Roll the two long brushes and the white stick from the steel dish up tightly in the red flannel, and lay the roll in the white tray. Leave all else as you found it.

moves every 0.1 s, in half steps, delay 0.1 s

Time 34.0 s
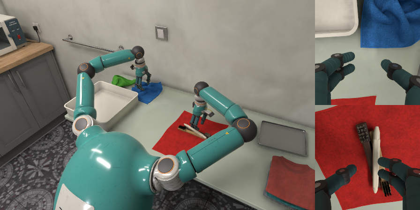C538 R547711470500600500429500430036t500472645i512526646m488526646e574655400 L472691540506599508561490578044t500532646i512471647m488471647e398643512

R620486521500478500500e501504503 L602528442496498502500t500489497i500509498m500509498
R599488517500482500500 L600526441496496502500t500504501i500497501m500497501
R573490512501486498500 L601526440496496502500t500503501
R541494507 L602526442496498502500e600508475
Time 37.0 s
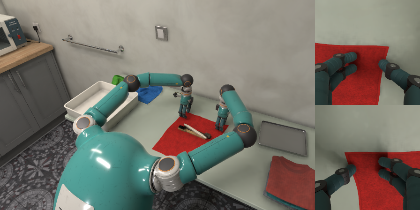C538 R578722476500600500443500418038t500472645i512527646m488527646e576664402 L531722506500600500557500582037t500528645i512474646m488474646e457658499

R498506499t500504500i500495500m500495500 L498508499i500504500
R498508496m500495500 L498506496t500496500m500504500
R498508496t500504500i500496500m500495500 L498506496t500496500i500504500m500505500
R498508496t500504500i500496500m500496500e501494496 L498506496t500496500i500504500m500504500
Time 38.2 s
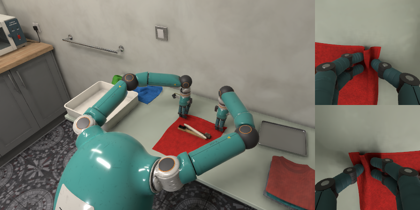C538 R576722474500600501443501418010t500486645i512512646m488512646e576663399 L529722503500600500557499582010t500514645i512487646m488487646e454657500

R497508493t500505500i500496500m500495500 L496506495t500495500i500504500m500505500
R497508493t500504500i500496500m500495500 L498506496t500495500i500504500m500504500
Rt500504500i500496500m500496500 Lt500496500i500504500m500504500
Rt500504500i500496500m500495500 Lt500496500i500504500m500504500
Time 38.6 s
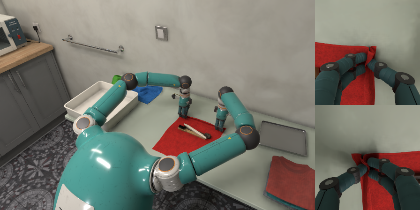C538 R575722473500600501443501418000t500491645i512508646m488507646e577663398 L528722502500600500557499582000t500507645i512492646m488492646e454656501

Rt500504500i500496500m500495500 Lt500496500i500504500m500505500
R501508498t500499500i500496500m500495500 L500506500t500497500i500505500m500505500
Ri500495500m500494500 Lt500500499i500506500m500506500
R501508498i500494499m500499499 L500506500t500500499i500507499m500506499
R503504499t500504499i500498499m500497499 L500502500t500494498i500504498m500504498
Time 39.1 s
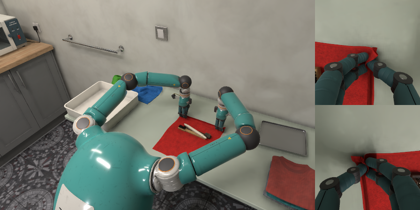C538 R575722472500600501443501418000t500490646i512505647m488503647e577663397 L528721502500600500557500582000t500508646i512494648m488495648e454656501

R503496499t500510496i500495497m500494497 L500496500t500488495i500506496m500506496
R499484497t500514494i500492495m500490495 L499482497t500483493i500509495m500509495
R497472493t500515493i500490495m500489494 L494470494t500484492i500511494m500511494
R495472492 L493472493t500485493m500511495
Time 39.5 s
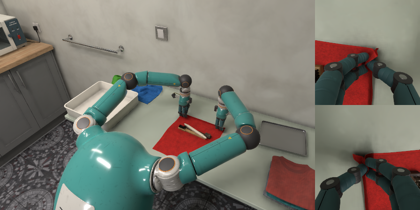C538 R575720472500600500443500418000t500491646i512504646m488503647e577662397 L528719502500600500557500582000t500507646i512494647m488495647e453655501

R495478492 L494480494
R498488496 L497490498
L500496500
hold
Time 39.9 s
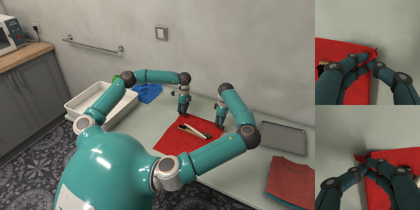C538 R574716471500600501443500418000t500492645i512504646m488503647e577661396 L527715501500600500557500582000t500507646i512494647m488495647e452653500

R501502498
hold
R499500497 L498498499
R493492488 L494492494e492484497
R485482479 L490482486e489478498
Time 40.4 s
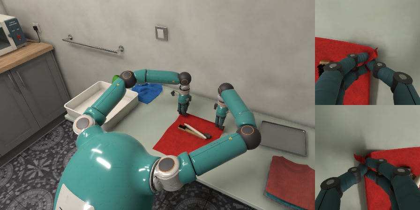C538 R573716470500600500443500418000t500492645i512504646m488503647e577660395 L527714500500600500557500582000t500507646i512494647m488495647e452651500

R475476462 L479476470
R465476448 L467476455
R461484443 L461484446
R460498440e504490450 L459498442
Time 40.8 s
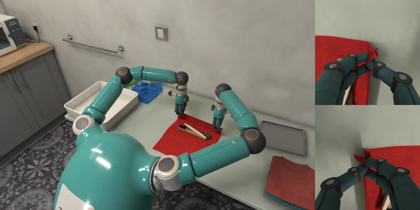C538 R567711461500600501443501418000t500492645i512504646m488503647e578658389 L522710493500600501557499582000t500507646i512494647m488495647e448647501

R461514443e503494452 L461516443
R461528446e504504457 L463528447
R468536453e503506466 L469536456
R475538465 L475536465
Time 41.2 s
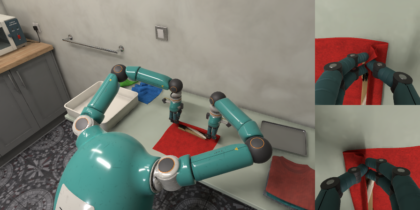C538 R558716448500600501443501418000t500492645i512504646m488503647e579658376 L513715480500600501557499582000t500507646i512494647m488495647e442643502

R484532477 L482532476
R493522486 L490522486
R497510493
R499504497 L500504500
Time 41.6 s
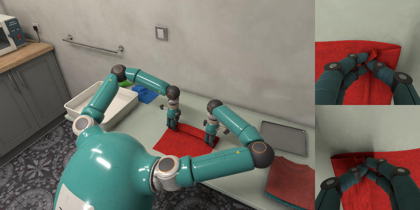C538 R556721445500600501443500418000t500492645i512504646m488503647e580659374 L510720476500600500557500582000t500507646i512494647m488495647e442644503

hold
hold
hold
hold
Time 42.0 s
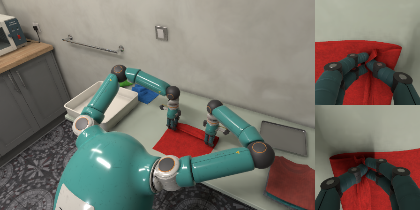C538 R556721445500600501443500418000t500492645i512504646m488503646e580659374 L510720476500600500557500582000t500507646i512494647m488495647e442644503

hold
hold
hold
hold
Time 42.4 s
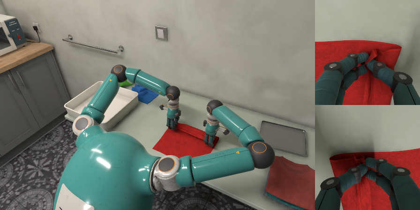C538 R556721445500600501443500418000t500492645i512504646m488503646e580659374 L510720476500600500557500582000t500507646i512494647m488495647e442644503

hold
hold
R501500498t500510495i500494497m500494497 L499500502t500489494i500508496m500507496
Rt500497498i500507499m500507499 L500498500t500503498i500495499m500494499
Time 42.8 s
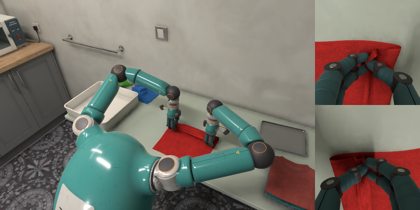C538 R556721445500600501443500418000t500492645i512504646m488503646e580659374 L510720476500600500557500582000t500507646i512494647m488495647e442644503

R501498498t500484500i500519500m500520500 L500496500t500517500i500483500m500482500
R501496498t500480501i500522501m500523501 L498496499t500522500i500480500m500478500
R498494499t500483501i500518501m500519501 L498496499t500519501i500483500m500482500
R497494498m500510500 L499494497t500509500
